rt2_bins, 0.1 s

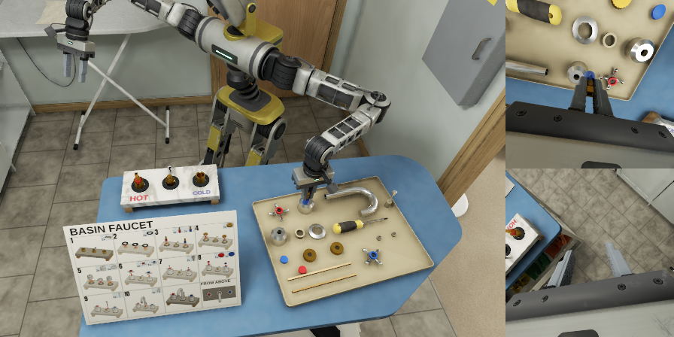R 498 -318 297, 46 12 -88, 24 -97 0, 52. L 272 493 132, 0 1 -100, 83 -56 -1, 12. Base. Camera 922 748 1040, -52 -38 -76, -63 77 5

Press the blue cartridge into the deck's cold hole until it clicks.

0 128 128 128 128 128 128 135 138 113 129 129 128 126 237 128 128 128
